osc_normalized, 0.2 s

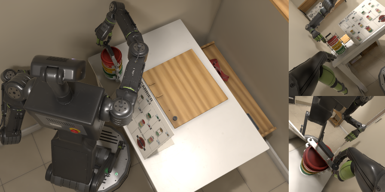R 499 8 225, 0 1 -100, -84 54 1, 19, tips 14 29 124, 23 63 125, 6 64 125, -10 40 63, -21 39 57. L 234 252 143, 21 -31 -93, -55 75 -37, 96, tips 15 12 123, 21 -106 124, 4 -106 125, -13 -107 122, -28 -104 102. Base. Camera -356 -372 1650, 39 6 -92, 24 -97 4

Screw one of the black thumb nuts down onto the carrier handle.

[0.003, 0.002, -0.003, -0.001, 0.001, -0.055, 0.92, 0.005, 0.020, -0.006, -0.006, -0.008, -0.006, 0.002, -0.011, -0.006, 0.000, 0.000, 0.000, 0.004, 0.000, -0.011, 0.000, 0.000, 0.000, 0.000, 0.000, 0.000, -1.00, 0.000, 0.000, 0.000, 0.000, 0.000, 0.000, 0.000, 0.000, 0.000, 0.000, 0.000, 0.000, 0.000, 0.000, 0.000, 0.000, 0.000, 0.000]
